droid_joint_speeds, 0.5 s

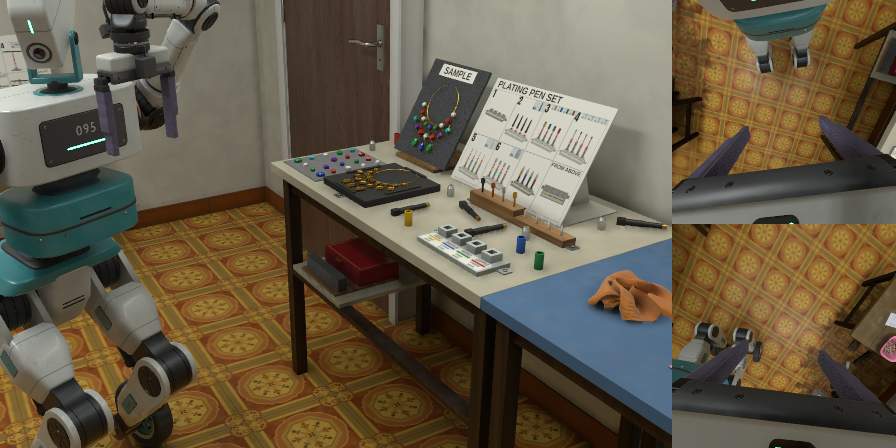R joints 13 118 11 112 126 -102 25, 305 -405 242, 0 0 -100, 0 -100 0, 128. L joints 141 4 -103 74 -39 97 -112, 371 -26 314, 0 0 -100, 0 100 0, 128. Torso joints 194. Base. Camera 1525 -897 718, -58 72 -39, 79 62 -2

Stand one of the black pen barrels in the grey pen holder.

[0.00, 0.00, 0.00, 0.00, 0.00, 0.00, 0.00, 0.00, 0.00, 0.00, 0.00, 0.00, 0.00, 0.00, 0.00, 0.00, 0.000, 0.098, 0.000, 0.017]
